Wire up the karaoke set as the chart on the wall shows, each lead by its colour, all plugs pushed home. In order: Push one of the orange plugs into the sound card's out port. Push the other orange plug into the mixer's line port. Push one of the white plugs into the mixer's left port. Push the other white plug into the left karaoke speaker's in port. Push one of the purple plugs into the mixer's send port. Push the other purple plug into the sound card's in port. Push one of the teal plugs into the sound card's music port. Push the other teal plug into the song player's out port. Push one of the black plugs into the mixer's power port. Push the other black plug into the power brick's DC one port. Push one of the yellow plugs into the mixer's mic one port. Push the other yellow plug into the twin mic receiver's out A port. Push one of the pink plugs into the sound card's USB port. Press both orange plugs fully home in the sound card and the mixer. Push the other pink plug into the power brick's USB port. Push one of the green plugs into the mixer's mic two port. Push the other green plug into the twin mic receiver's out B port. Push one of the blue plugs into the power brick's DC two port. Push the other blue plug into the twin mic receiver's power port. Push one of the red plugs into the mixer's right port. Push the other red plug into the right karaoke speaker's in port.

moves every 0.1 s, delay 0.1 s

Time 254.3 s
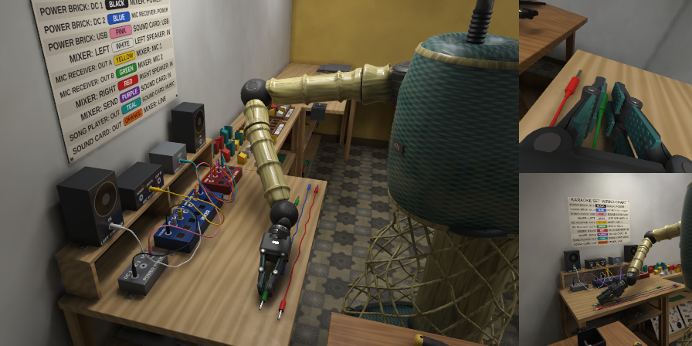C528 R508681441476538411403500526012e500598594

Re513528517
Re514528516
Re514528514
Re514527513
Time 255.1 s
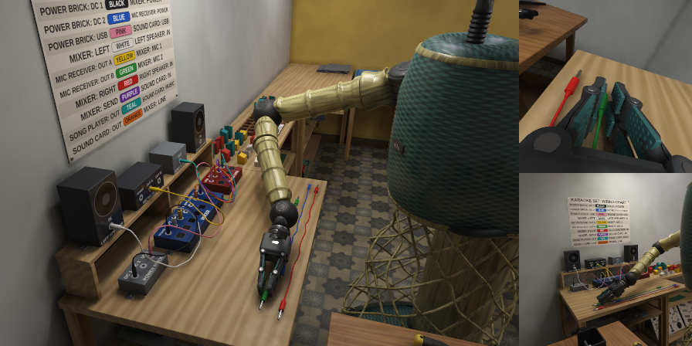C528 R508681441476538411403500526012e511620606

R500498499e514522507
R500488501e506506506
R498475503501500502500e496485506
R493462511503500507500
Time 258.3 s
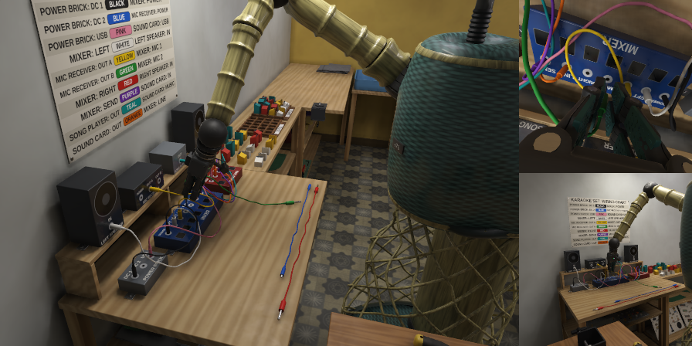C528 R448656520464593511474502403012e513508573

hold
hold
R499502499
R498505499
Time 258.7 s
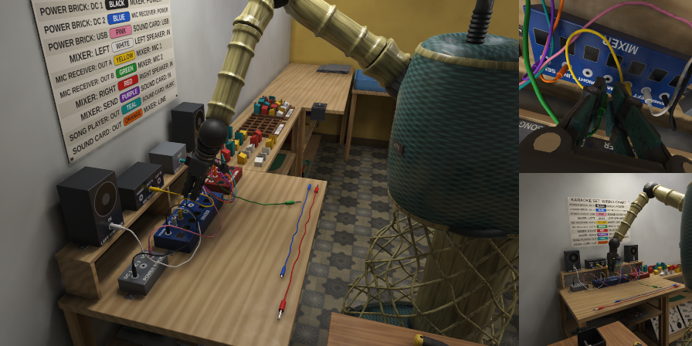C528 R448656520464593511474502403012e513508573

R497507500
R497507500
R499506499
R500505499
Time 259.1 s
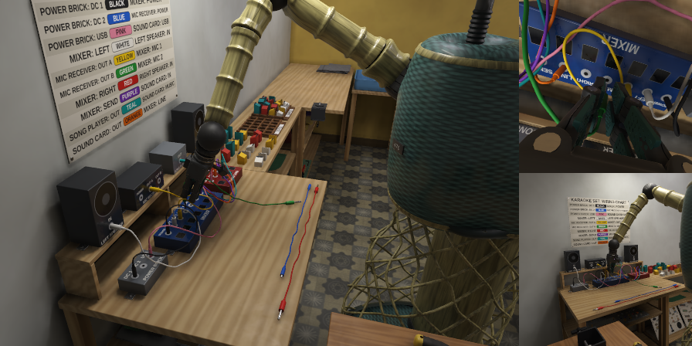C528 R447658520464593511474502403012e511510573

R500505500
R501504500
R501504500
R500503500
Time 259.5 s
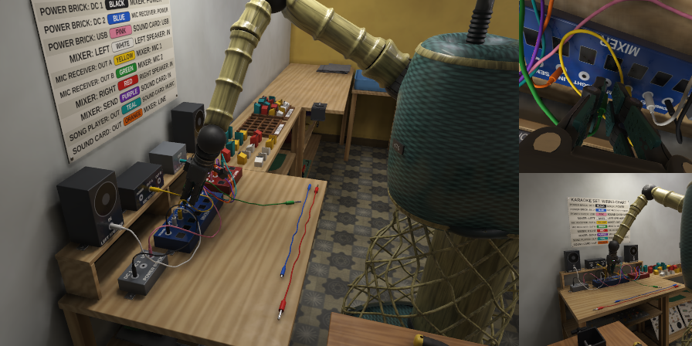C528 R447661520464593511474502403012e510512572

R500503500
R500503500
hold
hold
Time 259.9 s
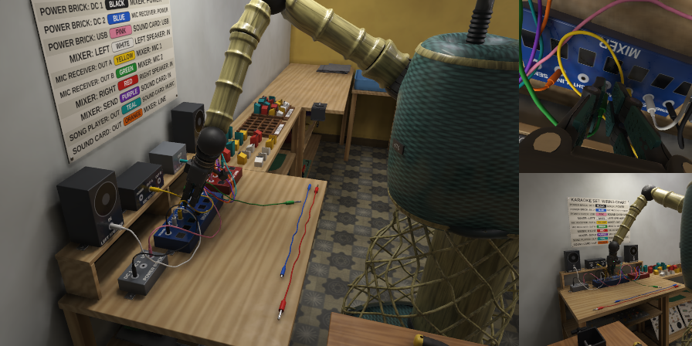C528 R447662520464593511474502403012e510513571

R500500500
hold
R500501500
R500504500
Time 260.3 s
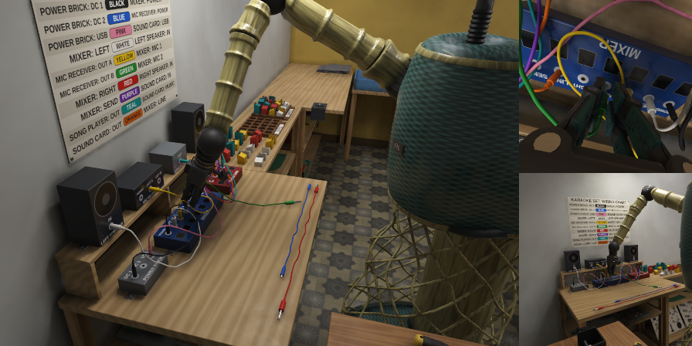C528 R447662520464593511474502403012e510513571

R500508500
R500510500
R501511500
R500511500
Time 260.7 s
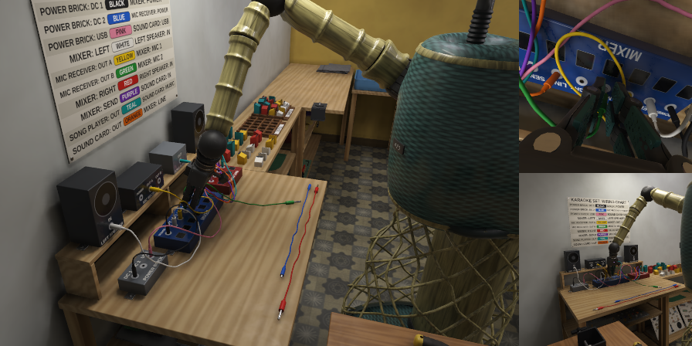C528 R447664520464592511474502403012e509514571

R501509500
R500511500
R500513500
R500513500
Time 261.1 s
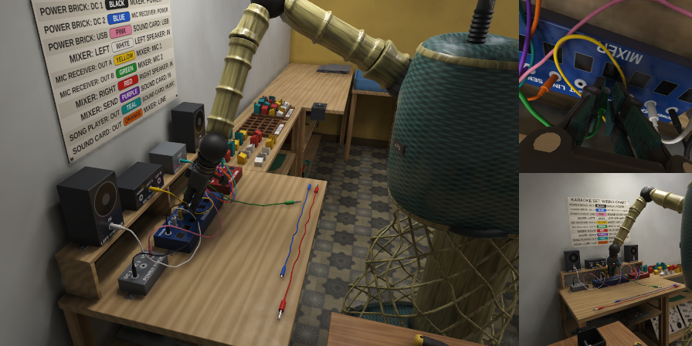C528 R447666520463592512474502403012e508515570

R500512500
R500510500
R500510500
hold
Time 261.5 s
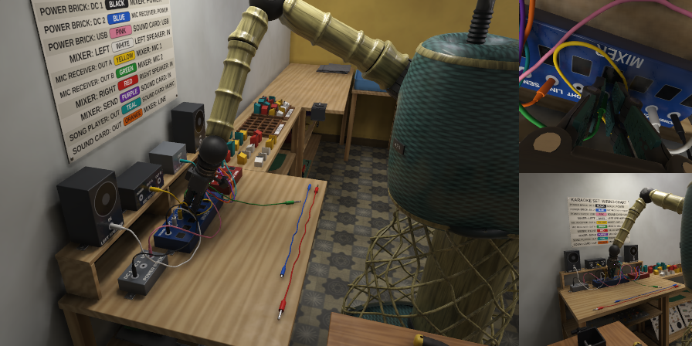C528 R447669520463592512474502403012e507517569

hold
R500504500
R500499500
R500498500
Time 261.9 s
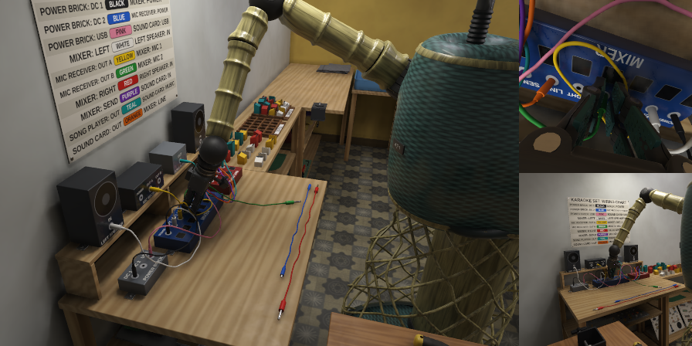C528 R447669520463592511474502403012e507517569

hold
hold
R500498499500500500510
R500498499500500500508
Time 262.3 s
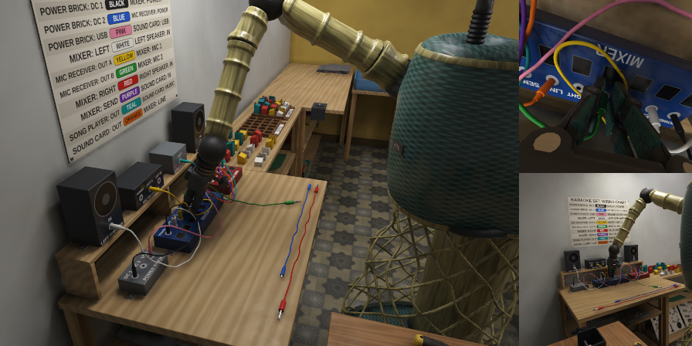C528 R447669520464593511474502403012e507517570

hold
hold
hold
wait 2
R505489499500500500513
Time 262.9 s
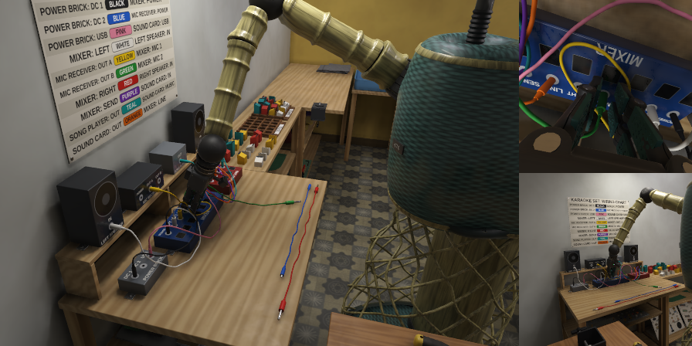C528 R447668520464593511474502403021e508516570

R510477497
R517463495
R525457495501500499500
R533456498505499494500
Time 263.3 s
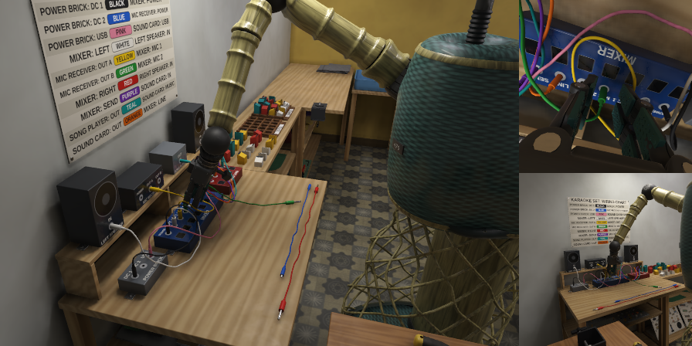C528 R451659519464593511474501403034e512509572

R540460502508497488500
R545472508510496481500
R548484515510495474500
R548495519508495469500
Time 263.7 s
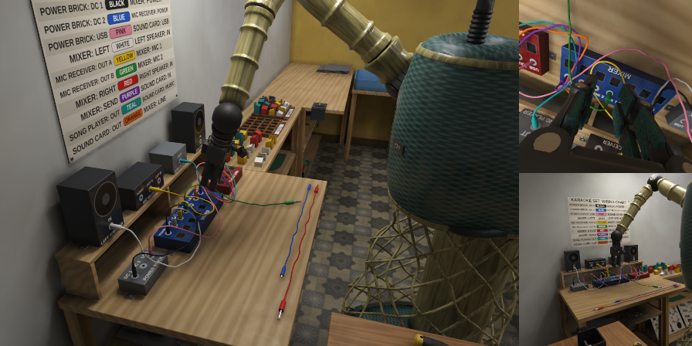C528 R467643520478596519479514403034e521497577

R546502521505495468500
R545506522503495467500
R544508522501495467500
R543510522498496467500e488535527
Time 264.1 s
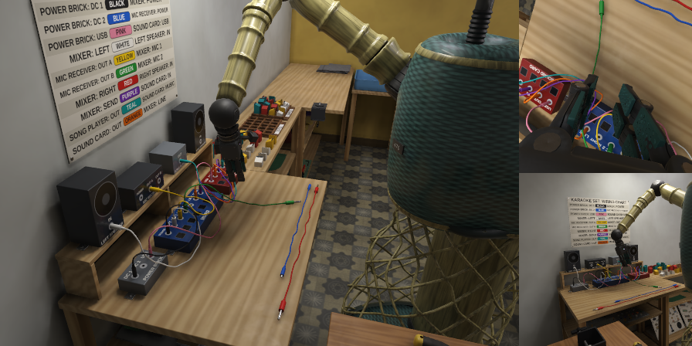C528 R485642528513595527494528404034e518506590

R543512522497497468500
R543513522496497469500
R542514521495497469500
R539516520494499469500
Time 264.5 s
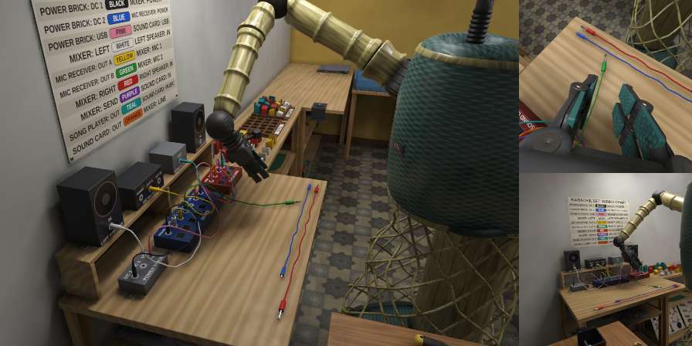C528 R503646537552581527513524404034e514521602

R536518519494500471500e490545517
R534522518494500473500e490544512
R532525516495501477500
R526530513497501484500
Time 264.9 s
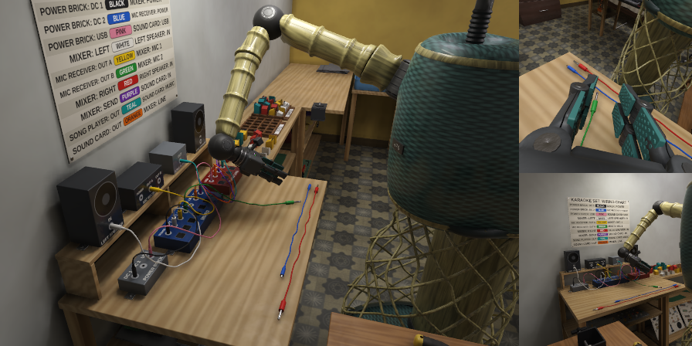C528 R520654547584550522522506403034e509539610

R519532510499501492500
R511530506500500497500
R505523502e495516496
R502513500e497505496
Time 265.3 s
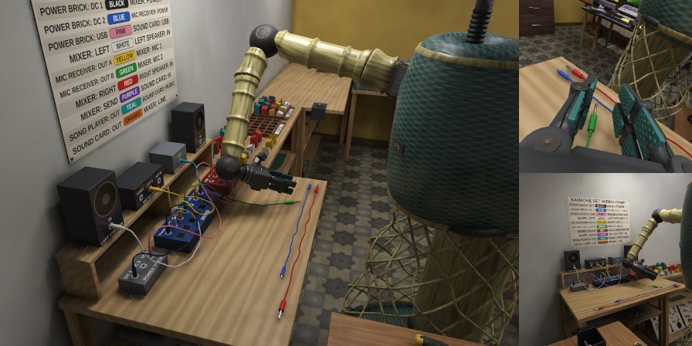C528 R528666552591537520521500402034e507554611

hold
hold
hold
R498505500500500500487
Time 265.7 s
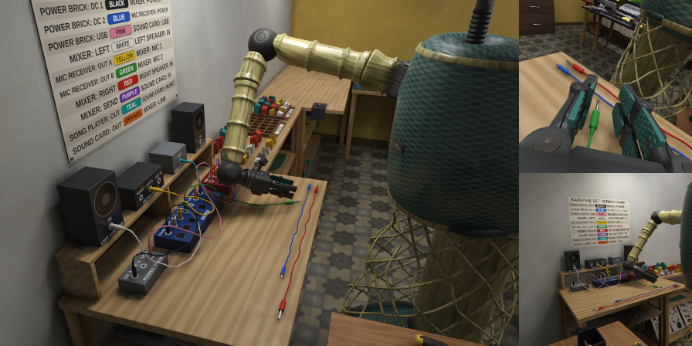C528 R529671552591537520522500402034e506556610

R496511501
R496514501500499500500
R497515501
R499515500500499501500
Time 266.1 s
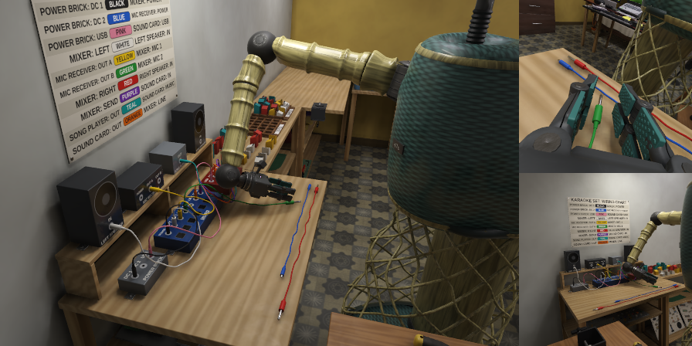C528 R528674553591537520522500402034e505559609

R500512500
R500509500
R500507500
hold
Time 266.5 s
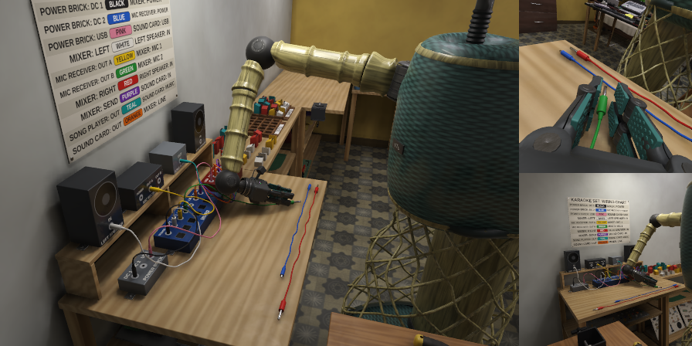C528 R527680553590537521523500403021e504563607

hold
R501501500500500500490
R501501500500500500490
R500501500500500500490
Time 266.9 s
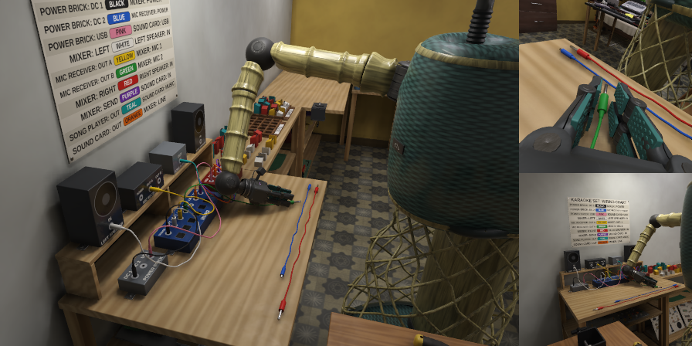C528 R527681553590537521523500403020e504563607

R500501500500500500493
R500501500500500501493
R500501500500500501494
hold
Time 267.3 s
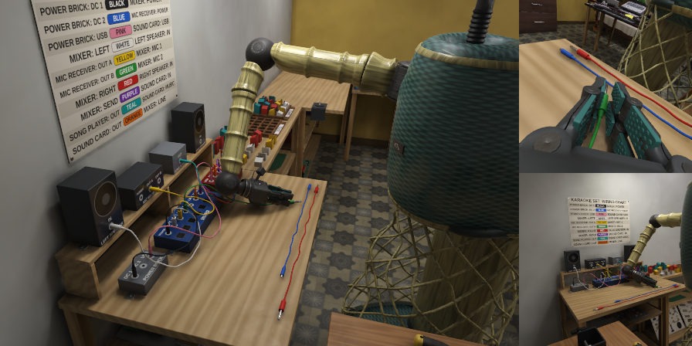C528 R527681553590537521523500403012e503563607

hold
hold
hold
R499488499e501487499
R497475498502500503500e504475502
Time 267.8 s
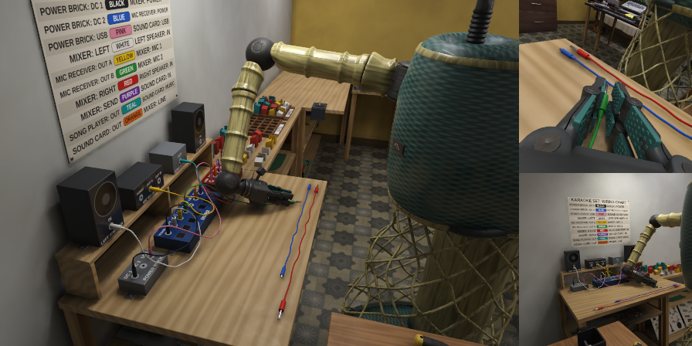C528 R527681553590537521523500403012e504563607

R492464495506498508500e505461498
R488461492511497514500e504452488
R483465490515496520500e503444476
R481471489518497523500e503444467
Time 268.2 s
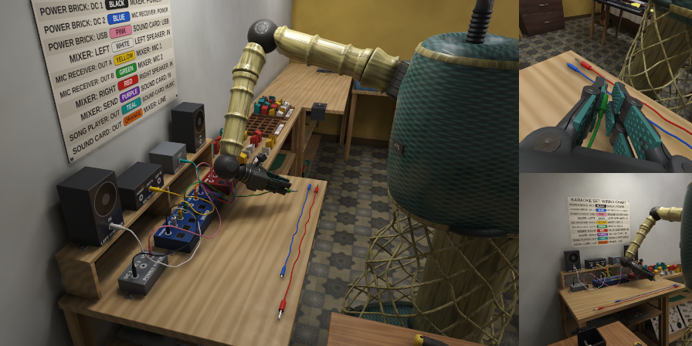C528 R524667551585546527524511404012e505548605

R479476488519499526500e505446462
R477479487518502529500e508447461
R477483487515504531500e511449461
R477485487513506532500e514451460
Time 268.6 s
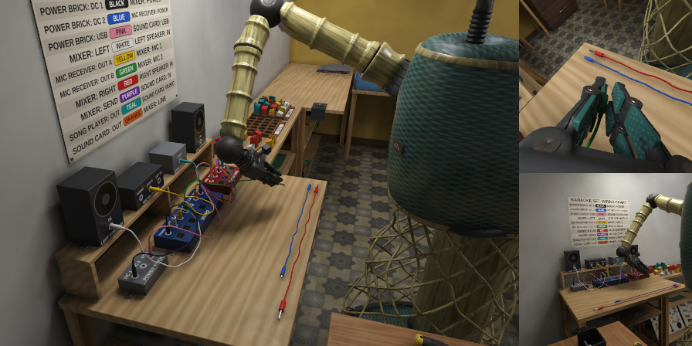C528 R514656545559568544511547412012e508525590

R477488487512509533500
R477489486510511533500
R478491487507513533500
R478492487504514533500e520463457
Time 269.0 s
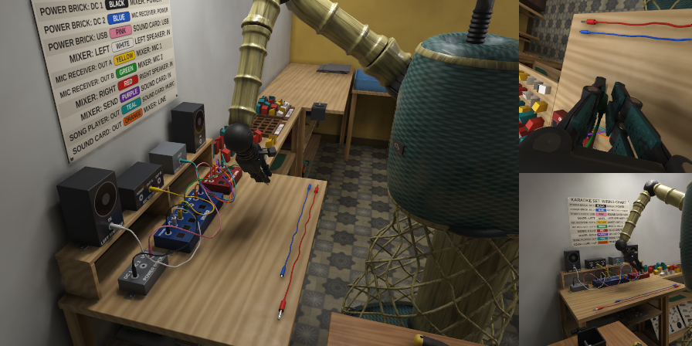C528 R504651539529582550472557422012e514505573

R479493488502516533500e522466455
R479493487500517532500e523470453
R480495487497518531500
R481495488495520531500
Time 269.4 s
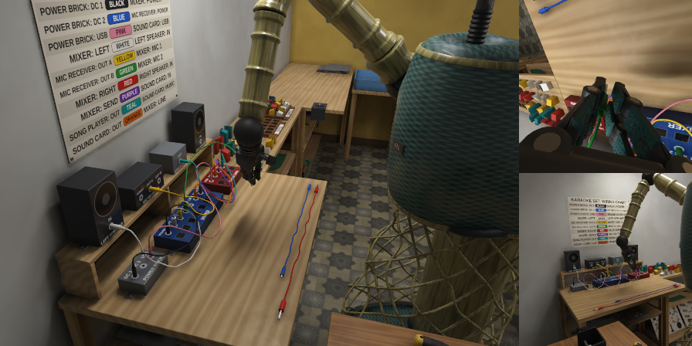C528 R495648534499588547432534435012e524491554

R482496489493520529500
R482496489491519528500e525486443
R484497490490519525500e525491441
R486497490490518522500e524496444
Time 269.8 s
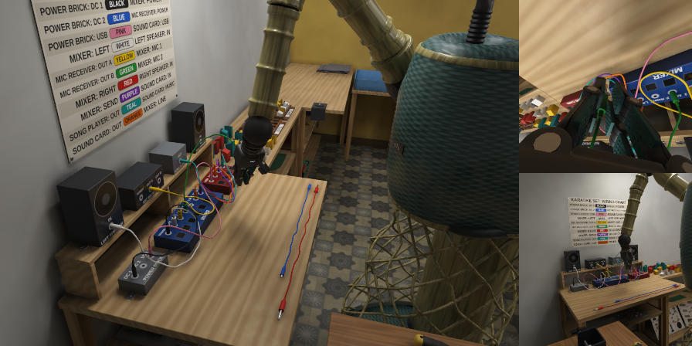C528 R487647529475588540410493458012e534484533

R487498492490517520500e519500455
R487498493489516520500e506501483
R487498492488516519500e490501518
R486498492486517520500e482503535
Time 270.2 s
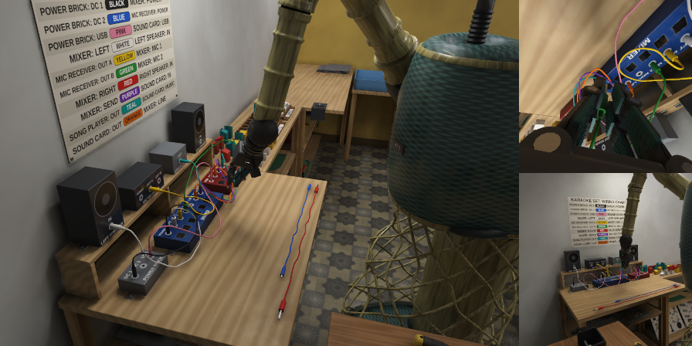C528 R482646526461585536408465481012e541483516

R485498492484518521500e482505535
R484498490482519522500
R484497489481520522500
R484497491479520522500
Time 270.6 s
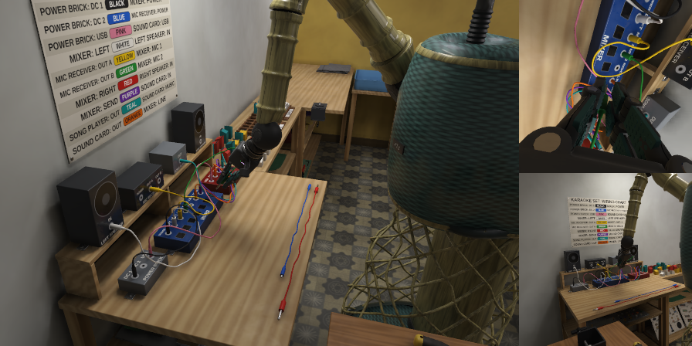C528 R476645522445578529422440516012e533485530

R484498492477520521500
R484498492476520521500
R484498491476519521500
R485498492476519521500
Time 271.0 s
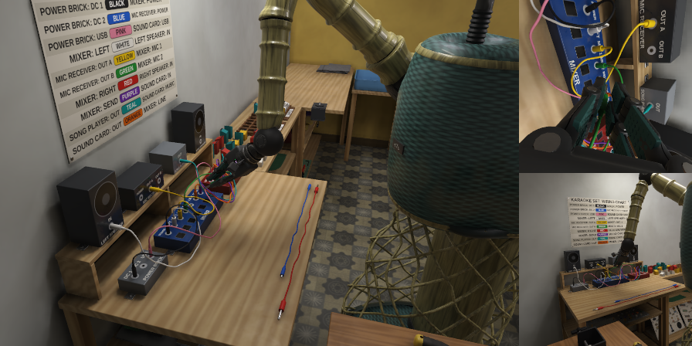C528 R468644517429567523457434562012e523493546

R484498494474519520500
R484498495474518520500e480530527
R484498496473517520500e481532524
R484498496473516520500
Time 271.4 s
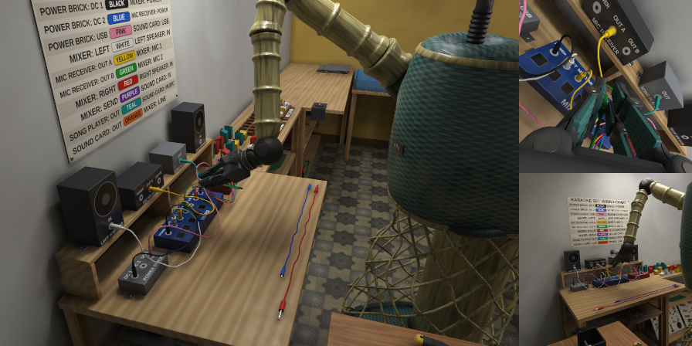C528 R462643514418553520495457590012e514505559

R484498498474515519500
R480499501477513517500
R472499505484509512500
R469500506491505507500e495514511
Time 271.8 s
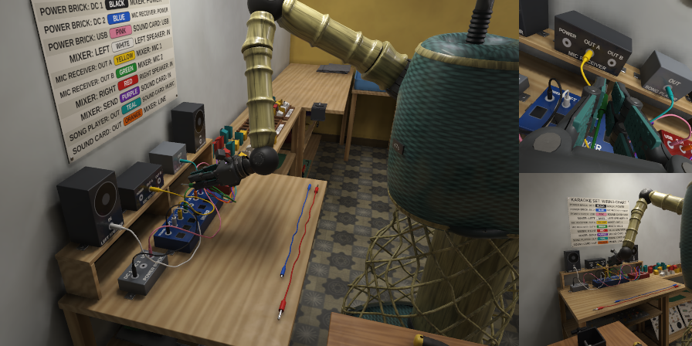C528 R453642514411540521520494598012e507518569

R473500507
R482500505
R491499503
hold
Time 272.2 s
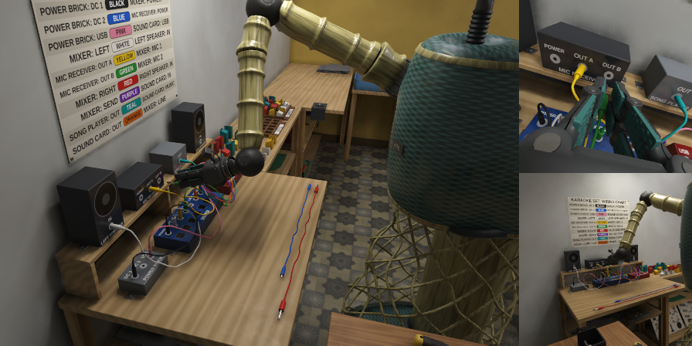C528 R443642516410537522523500597012e505522572

hold
R501500500
hold
R500500500
R496500501
R491499502500501500500
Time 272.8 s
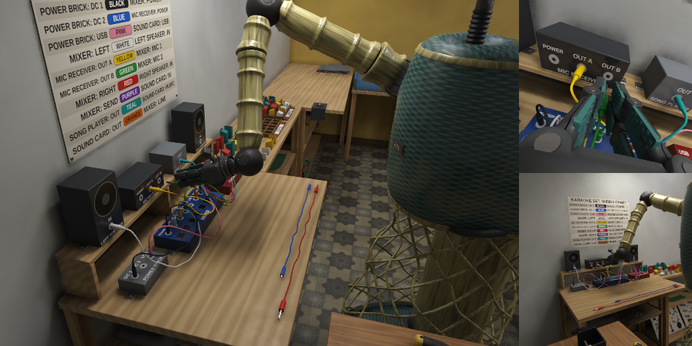C528 R443642516410537522523500597012e505522573

R489499503
R488499503
R489500503500500501500
R490500503
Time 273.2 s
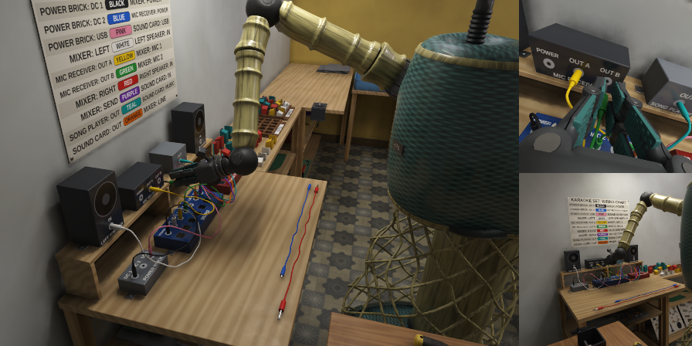C528 R438642517410537523524500597012e505523573

R490500503
R490499502
R491500502
R490500503e500499498
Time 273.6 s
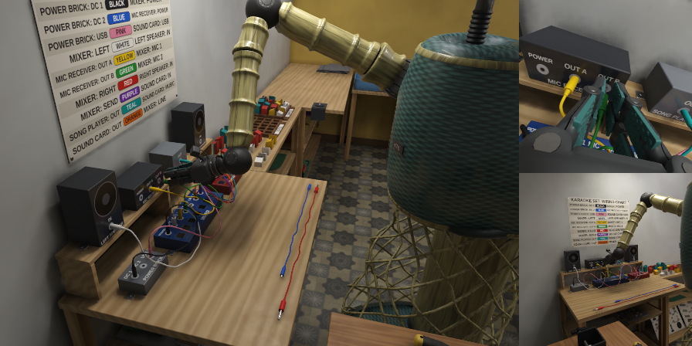C528 R434642519410537523524500597012e505524574

R490500503e500499498
R492499502e500500499
R491499502e499502501
R490500503
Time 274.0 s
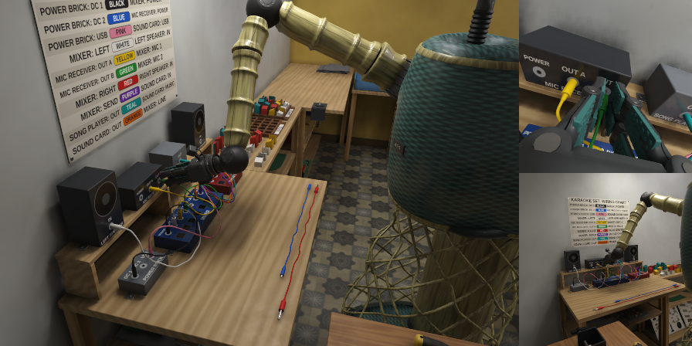C528 R432642519410538522524500597012e505523574

R490500503
R491500502
R492500502
R491500503
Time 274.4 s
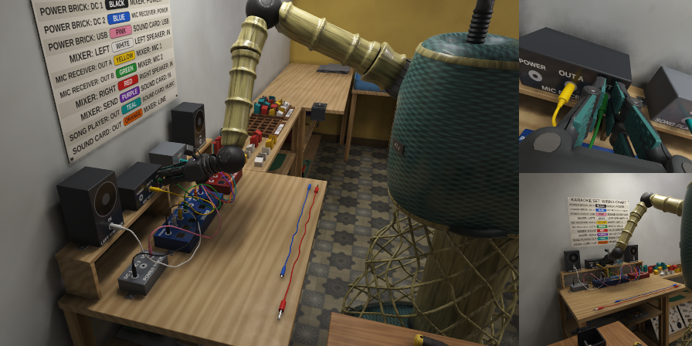C528 R430642520410537522524500597012e505524575

hold
hold
R497500501
R501500500
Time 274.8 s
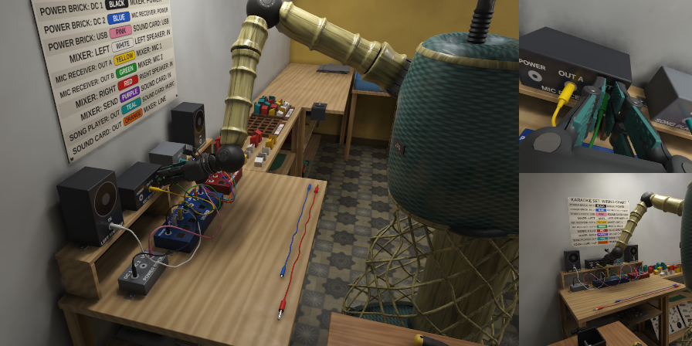C528 R429642520410538522524500597012e505524575

R502500499
hold
hold
R502500500500500500510
